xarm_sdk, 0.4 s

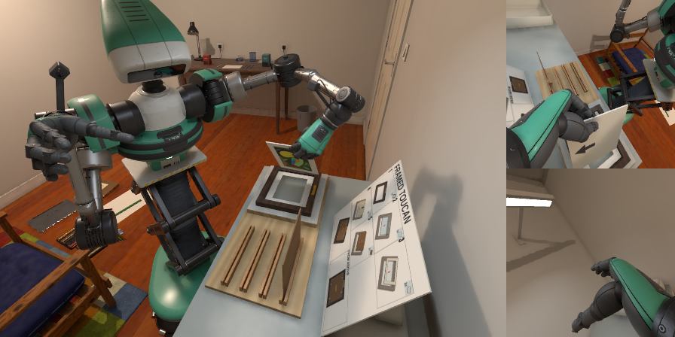R 507 -250 1288, 83 54 -12, 55 -76 35, 96, tips 15 -12 123, 21 106 124, 4 106 125, -13 107 122, -28 104 102. L 432 264 1045, -70 10 -70, -26 89 38, 0, tips 16 -39 124, 22 -52 126, 3 -49 124, -12 -46 121, -27 -49 109. Base. Camera 922 -287 1463, -65 51 -56, 64 77 -4
right.set_servo_cartesian([507.4, -249.7, 1288.2, 109.3, -68.4, 105.1])
right.set_gripper_position(850)
right.move_thumb(14.9, -12.0, 123.1)
right.move_index(21.1, 105.7, 124.2)
right.move_middle(4.0, 106.3, 125.3)
right.move_ring(-12.5, 106.7, 121.6)
right.move_little(-28.1, 104.4, 102.2)
left.set_servo_cartesian([431.6, 264.5, 1044.5, 151.4, -36.8, -145.6])
left.set_gripper_position(0)
left.move_thumb(16.2, -39.3, 123.7)
left.move_index(21.5, -52.0, 126.2)
left.move_middle(3.4, -48.6, 123.7)
left.move_ring(-11.8, -46.2, 121.3)
left.move_little(-27.5, -48.8, 109.4)
base.move(0.0, 0.0, 0.0)

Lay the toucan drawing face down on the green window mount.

right.set_servo_cartesian([507.4, -249.8, 1288.2, 109.2, -68.3, 105.1])
left.set_servo_cartesian([426.9, 285.7, 999.3, 140.7, -38.7, -132.3])
left.move_thumb(18.7, -76.4, 102.8)
left.move_index(18.4, -26.6, 113.0)
left.move_middle(5.4, -36.9, 116.1)
left.move_ring(-11.8, -44.5, 120.1)
left.move_little(-27.7, -49.2, 109.4)
base.move(0.1, 0.2, 0.0)
